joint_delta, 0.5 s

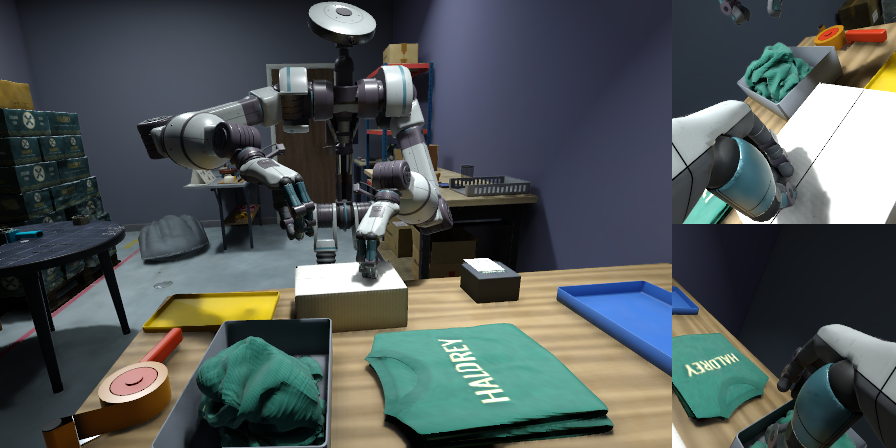R joints 73 57 -71 103 65 -36 22, 749 -188 273, 19 25 -95, 85 45 29, 42, tips 22 26 153, 30 89 155, 6 89 154. L joints 29 13 -30 111 18 -83 10, 617 -13 124, 2 -2 -100, -89 46 -3, 9, tips 23 -47 152, 29 -75 155, 6 -76 155. Torso joints 561. Base. Camera 1473 -172 473, -96 8 -26, 9 100 -3

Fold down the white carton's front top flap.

R338510630556087483880500t500500500i500500500m500501500 L497501497497497503499517t499516503i501497501m500501500 T499 B500500500
